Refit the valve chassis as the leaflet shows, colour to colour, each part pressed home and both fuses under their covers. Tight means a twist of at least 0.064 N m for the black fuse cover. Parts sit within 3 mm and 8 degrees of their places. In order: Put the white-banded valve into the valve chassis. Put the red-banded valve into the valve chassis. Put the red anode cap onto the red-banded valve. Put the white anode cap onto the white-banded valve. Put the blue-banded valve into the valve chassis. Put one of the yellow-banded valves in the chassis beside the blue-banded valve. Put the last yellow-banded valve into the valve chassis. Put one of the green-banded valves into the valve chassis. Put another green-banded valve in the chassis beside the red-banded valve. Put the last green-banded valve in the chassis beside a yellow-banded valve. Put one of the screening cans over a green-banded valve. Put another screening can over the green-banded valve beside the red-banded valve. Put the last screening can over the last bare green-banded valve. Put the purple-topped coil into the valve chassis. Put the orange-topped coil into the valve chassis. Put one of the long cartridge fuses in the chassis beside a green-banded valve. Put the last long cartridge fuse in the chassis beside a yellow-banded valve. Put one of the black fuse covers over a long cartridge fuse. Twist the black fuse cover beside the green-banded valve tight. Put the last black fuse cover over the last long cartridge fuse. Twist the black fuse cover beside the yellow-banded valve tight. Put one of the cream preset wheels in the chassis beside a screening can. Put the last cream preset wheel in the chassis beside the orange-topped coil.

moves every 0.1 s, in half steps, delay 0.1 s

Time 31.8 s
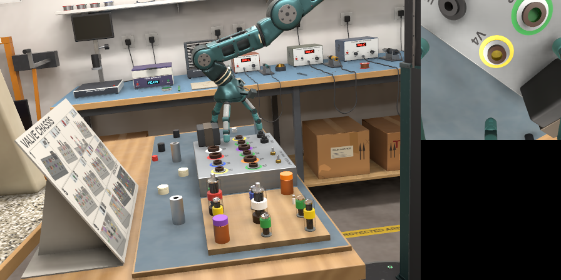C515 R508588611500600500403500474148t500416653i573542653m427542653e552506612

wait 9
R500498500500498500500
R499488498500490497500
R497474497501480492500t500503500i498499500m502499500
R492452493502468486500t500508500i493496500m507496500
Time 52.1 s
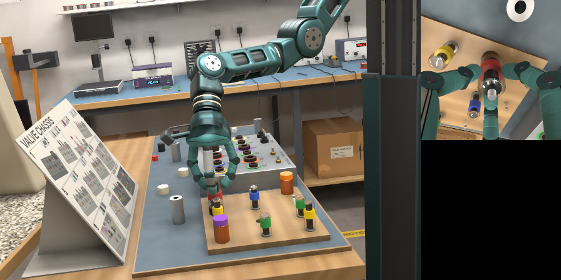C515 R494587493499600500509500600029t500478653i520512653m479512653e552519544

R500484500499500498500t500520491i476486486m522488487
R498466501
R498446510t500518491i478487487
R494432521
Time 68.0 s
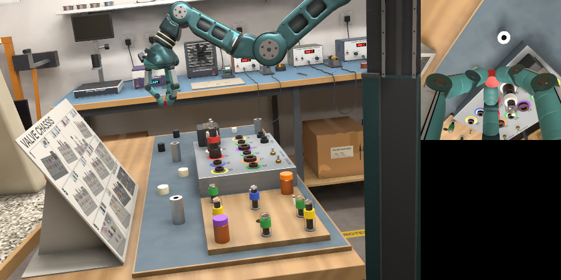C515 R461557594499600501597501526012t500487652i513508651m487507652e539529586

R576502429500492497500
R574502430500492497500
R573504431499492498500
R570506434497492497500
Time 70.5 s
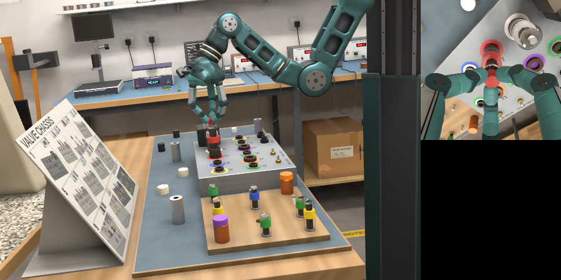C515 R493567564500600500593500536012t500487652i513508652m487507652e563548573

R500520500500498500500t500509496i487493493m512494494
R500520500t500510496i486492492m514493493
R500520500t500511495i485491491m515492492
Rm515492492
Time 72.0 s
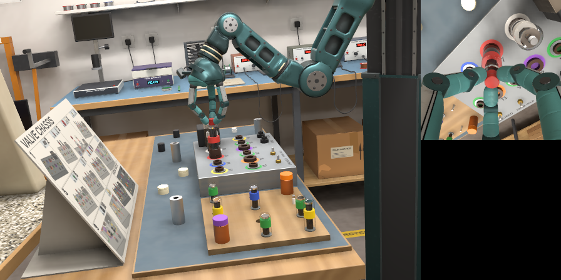C515 R493567564500600500593500536016t500485652i515509651m485509652e563548573

Rt500494500i505503500m495503500
Ri503502501m497502501
hold
R500496500t500497501i501501501m498501501
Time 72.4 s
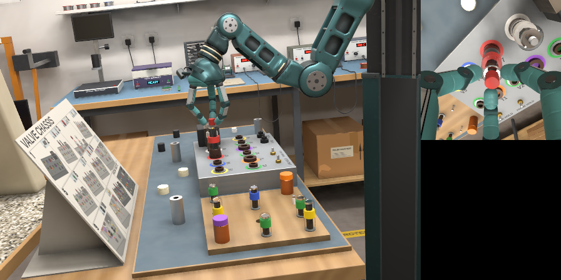C515 R493567564500600500593500536027t500479652i519511652m481511652e563548573

R500484500
R500472503
R502470522
R505476542500502500500
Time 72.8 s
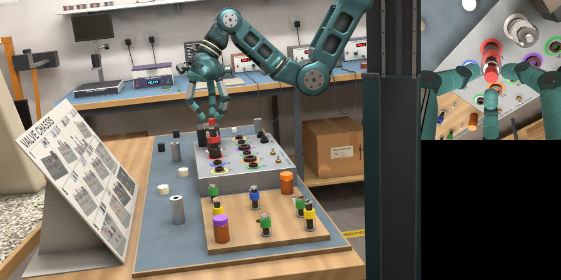C515 R493564565500600500593500536030t500477653i520511652m480512653e561548573

R510484569
R513490592
R515494601
R514496604500502500500
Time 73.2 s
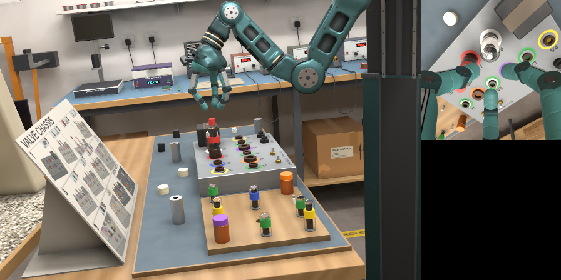C515 R496560582499600500593501536030t500476653i520512652m479512653e561547579

R516498606
R516500606
R514500604
R514500604502502499500
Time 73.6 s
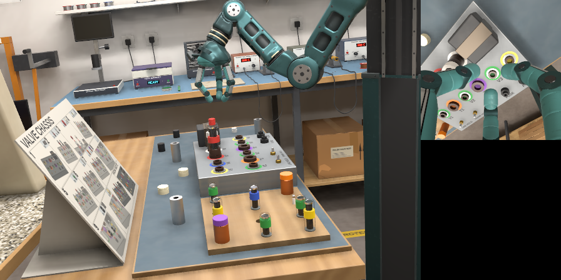C515 R499559602499600500594501535030t500476653i520512653m479512653e562546591

R516500606
R516500606500502500500
R514500604500502500500
R514500604
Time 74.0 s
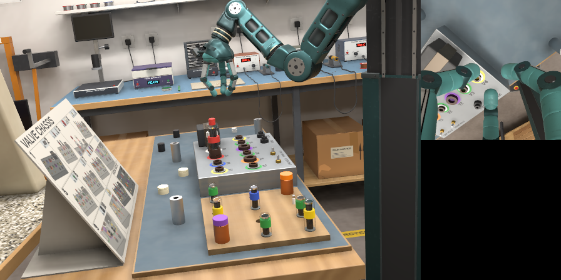C515 R502559628500600499594501534030t500476653i520512653m479512653e562542602

R514504604
R514508604501502502500
R513520600
R514532594502502499500
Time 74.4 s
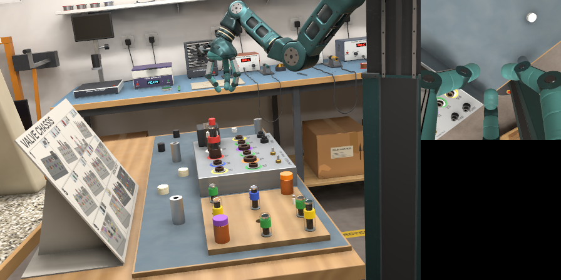C515 R505561651499600499595501533030t500476653i520512653m479512653e562536615

R512544582502502499500
R511558571
R508574558501502502500
R505584545
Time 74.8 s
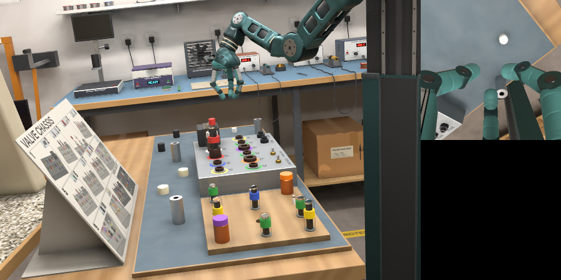C515 R508570667500600499595500532030t500476653i520512653m479512653e564531624

R503592529
R503590516503502500500
R501572507
R498550501
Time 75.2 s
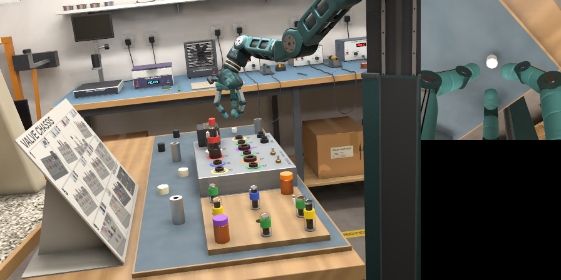C515 R509591674500600499595500530030t500476653i520512653m479512653e565528627

R499524498
hold
R500500500
hold
R500500500
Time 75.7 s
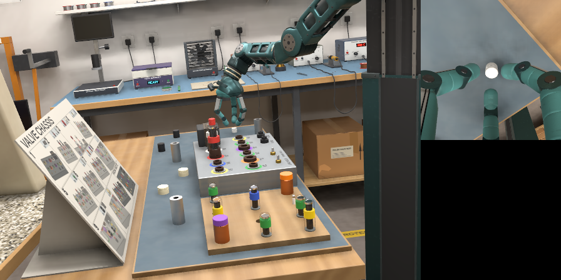C515 R509596675500600500595500530030t500476653i520512653m479512653e564527627

R500502500
R502514499
R503524497t500503500i497499500m503498500
R503526497t500506500i496497500m505497500
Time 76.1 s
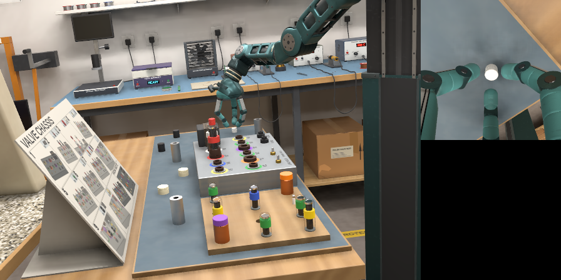C515 R509598674500600500595500530030t500476653i520512653m479512653e564527628

R502520499
R502512499t500506500i495497500m505497500
Rt500506500i495497500m505497500
Rt500506500i495497500m505497500
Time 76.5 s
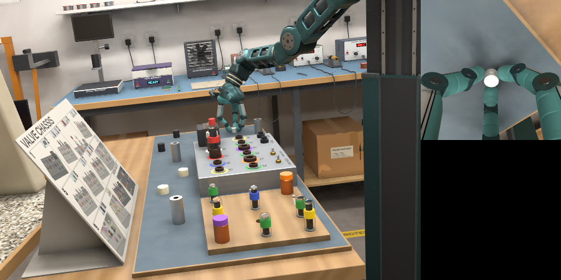C515 R509602674500600500595500530017t500484653i515509653m485509653e564526628

Rt500501500i499499500m503498500
Rt500505497i493496496m507496496
Rt500510494i487492492m513493492
R500498500t500514492i483490489m517490489
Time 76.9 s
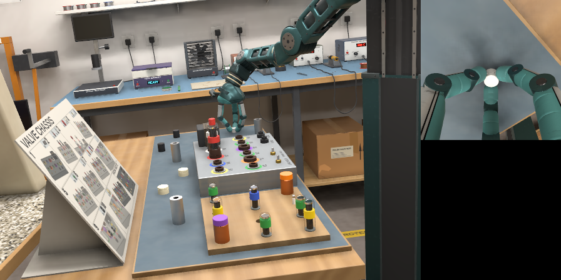C515 R509602674500600500595500530013t500485653i513508653m487508653e564527628

R500482500t500513493
R500464500
R499438496
R498416491
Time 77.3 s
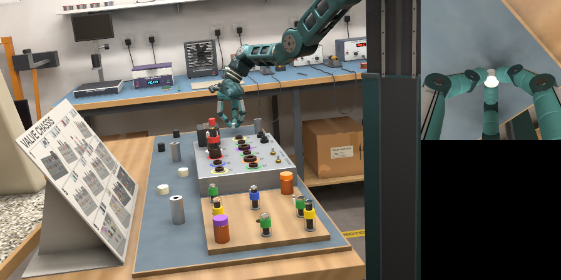C515 R509596674500600500595500530012t500487652i513507652m488507652e565528627

R498406481
R496404470
R492410455
R488418443
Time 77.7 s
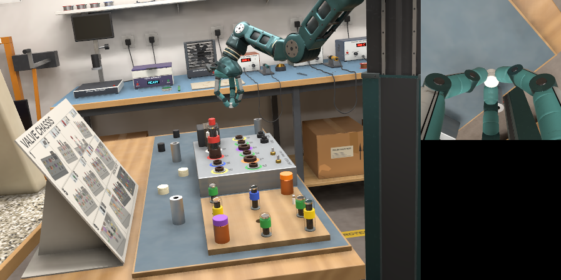C515 R509576669499600501595500530012t500487652i513507652m488507652e566532624

R488432430
R486448419
R483464411499502498500
R482478404
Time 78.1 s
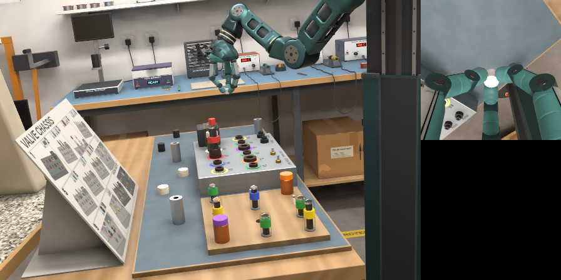C515 R506562653499600501595500530012t500487652i513507652m488507652e563535617

R481488397
R480496395
R480500395
R482500394
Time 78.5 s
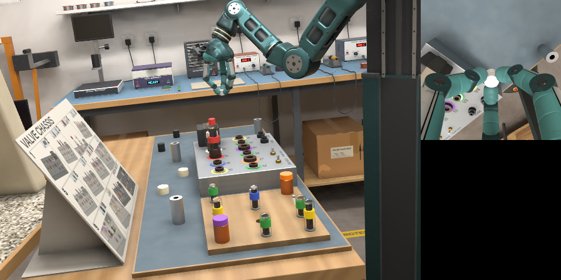C515 R502560634500600501596500529012t500487652i513507652m488507652e562541606

R482500394
R480500395
R481502397
R481502397
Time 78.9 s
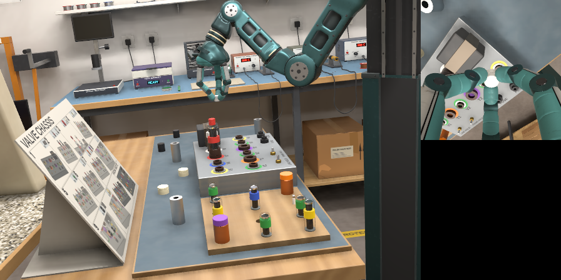C515 R497560608500600500596500529012t500487652i513507652m488507652e561544594

R482502399
R483502403498502501500
R486504422
R490506443
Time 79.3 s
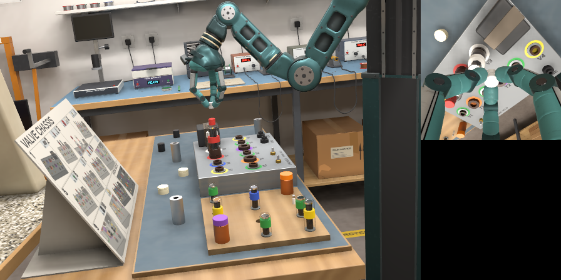C515 R494560588500600500596500529012t500487652i513507652m488507652e560546583

R495516471
R498522491
R500516500
hold
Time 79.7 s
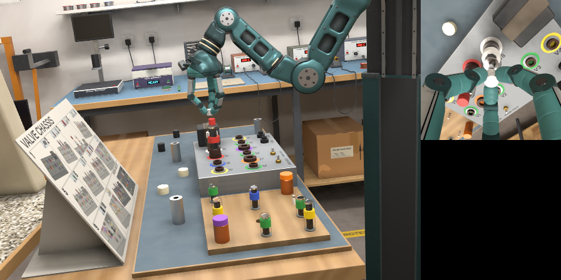C515 R492564581500600500596500529012t500487652i513507652m488507652e561547579

hold
hold
R498506501
R498512501
R498514501
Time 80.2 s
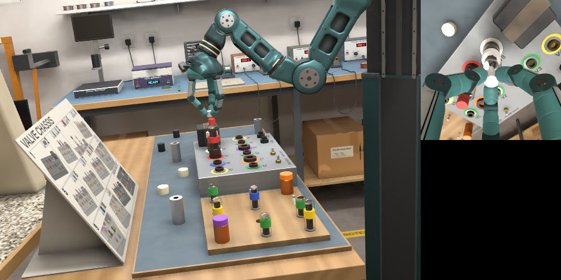C515 R492565581500600500596500529012t500487652i513507652m488507652e561547579

R500512500
R500508500
hold
hold
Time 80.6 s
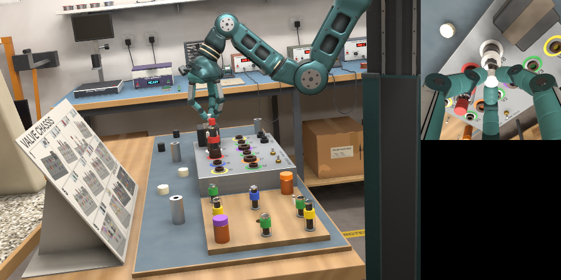C515 R492567581500600500596500529012t500487652i513507652m488507652e563548579

hold
R500508500
R500518500
R500518500
R500518500502500499500
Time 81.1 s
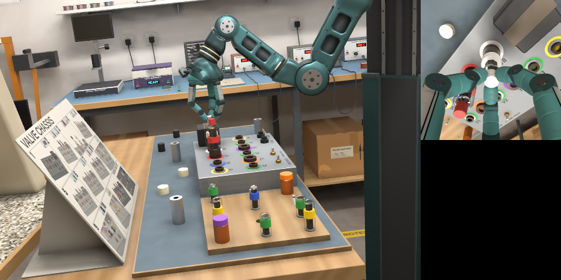C515 R492569581500600500596501529012t500487652i513507652m488507652e563548579

R500520500
R500520500
hold
hold
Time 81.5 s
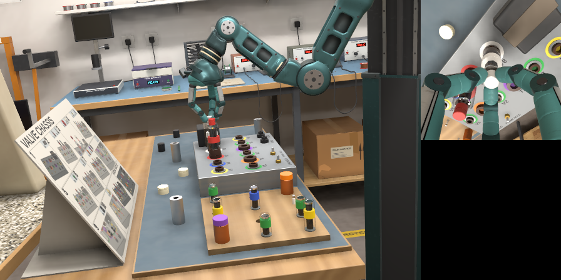C515 R492569581499600500596501529011t500487652i513507652m488507652e564548579

R500508500
R500500500t500509496i488492493m512494493
R500500500t500503499i496497498m504498498
Rt500499500i501500500m499500500
Rt500499500
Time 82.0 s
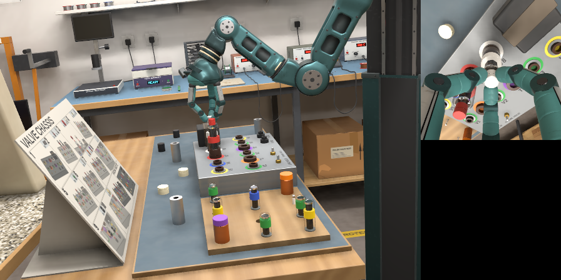C515 R492569581500600500596500529013t500486652i513508652m487507652e563548579

Rt500498500i501501500m499501500
Rt500498500i502501500m498501500
Rt500495500i504503500m496503500
Rt500494500i505503500m495503500
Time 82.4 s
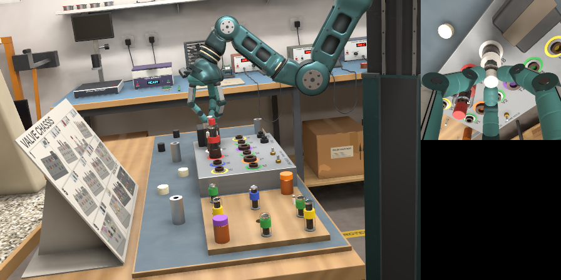C515 R492569581500600500596500529017t500483652i515509652m485508652e563548579

Rt500496500i503502500
Rt500498500
R500496500t500497500i502501500m497502500
R499480498t500496500i503502500
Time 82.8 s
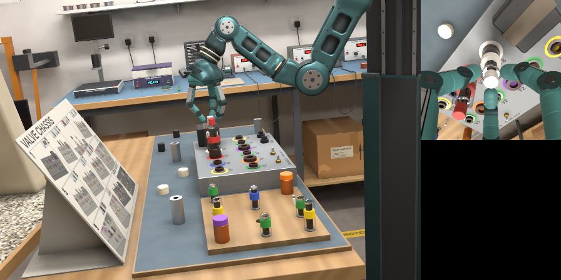C515 R492569581500600500596500529027t500478652i519511652m481511652e563548579

R501462494500498500500t500497500
R506456475500494500500
R512462452500490500500
R520474422500486500500
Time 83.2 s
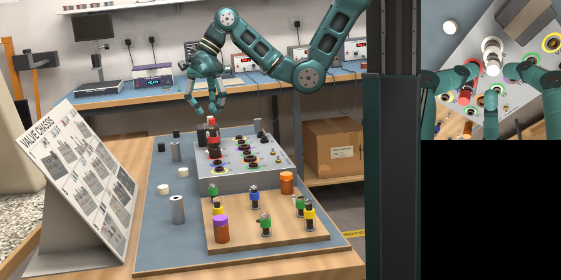C515 R493562578500600500595500530033t500475652i522513652m479512652e560547579

R526488402500484500500
R530496394499482498500
R529500392499480498500
R529502392500476500500
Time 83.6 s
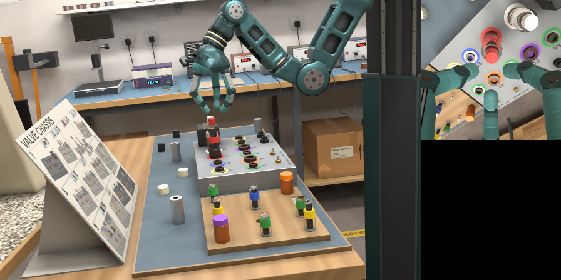C515 R498559559500600500591500542034t500475652i522513652m478512652e561547570

R529500392500474500500
R529500392499472498500
R527500393499470498500
R527500393499470498500
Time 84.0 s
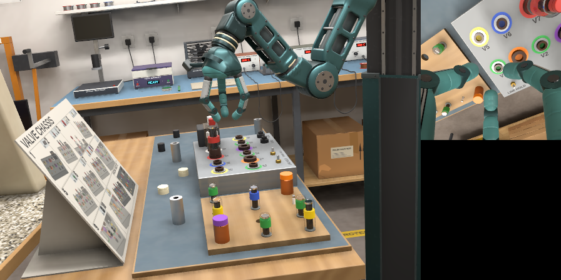C515 R504559535500600501581500558034t500475652i522513652m478512652e563547560

R527500393498472501500
R528504398498474501500
R528512401499476498500
R522532416499482498500
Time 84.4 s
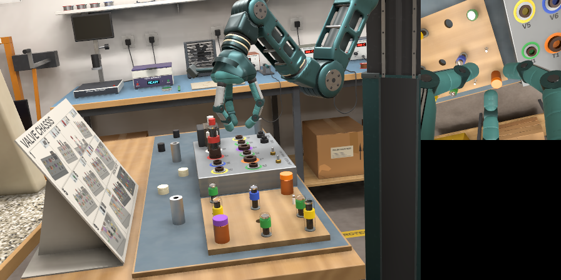C515 R510559512500600501567499575034t500475652i522513652m478512652e564545550

R517558432498486501500
R512580457498494501500
R507590477497502500500
R502578490
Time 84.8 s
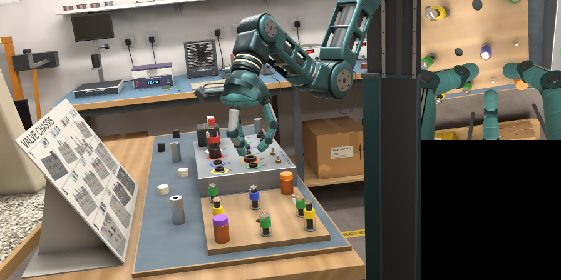C515 R514571496500600501558499581034t500475652i522513652m478512652e569546546

R502554499498500501500
R501528502
hold
hold
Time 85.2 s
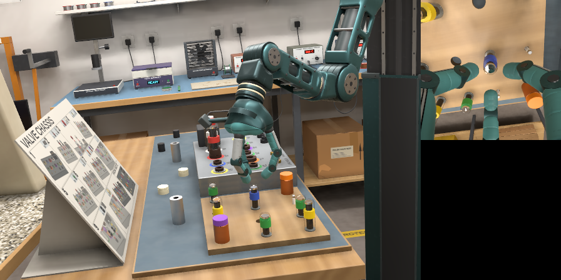C515 R515583495500600501559499581034t500475652i522513652m478512652e573549549

R498500501
R498504501
R498520501
R500538500t500503500i498499500m502499500
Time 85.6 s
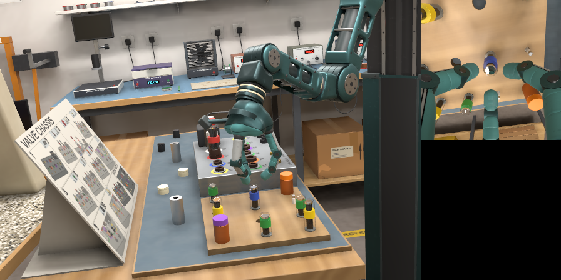C515 R515584495500600500559500581034t500475652i522513652m478512652e573549549

R500540500t500505500i496498500m504498500
R500534500
R498520501t500505500i496498500m504498500
Rt500505500i496498500m504498500
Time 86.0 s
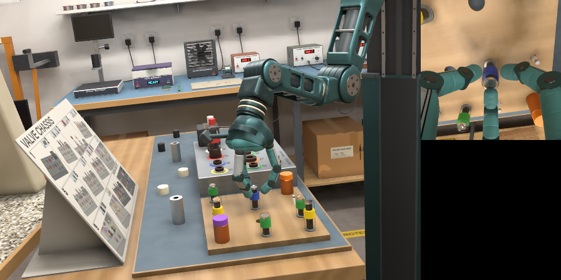C515 R515591495500600500559500581027t500479652i519511652m481511652e574550550

R500500500t500505500i496498500m504498500
Rt500505500i496498500m504498500
Rt500499500i496498500m499500500
Ri496498500
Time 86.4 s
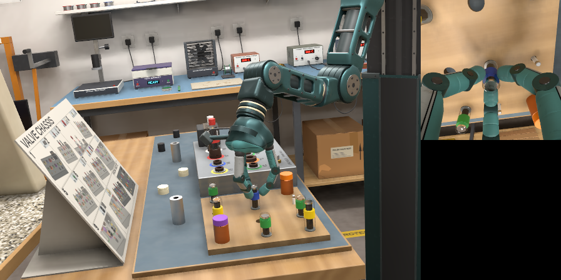C515 R515592495500600500559500581018t500484653i515509653m484509653e574550550

R500498500t500508496i492496496m510494495
R500484500t500515494i486492491m517490491
R498464501
R496444508500496500500t500514493i485491490m518490490
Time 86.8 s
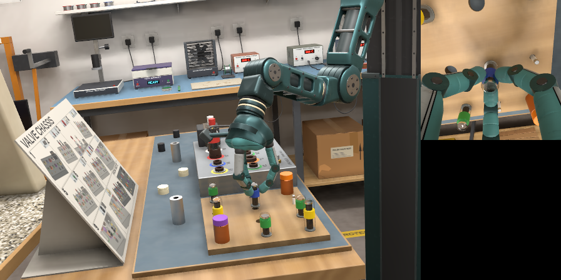C515 R515590495500600500559500581015t500484652i513507652m485509652e574550550

R492432522499492498500
R484436547499490498500t500515492i484491490m519489489
R476448568500486500500t500517491i482490488m521488487
R470464583500484500500t500518490i480489487m524487485
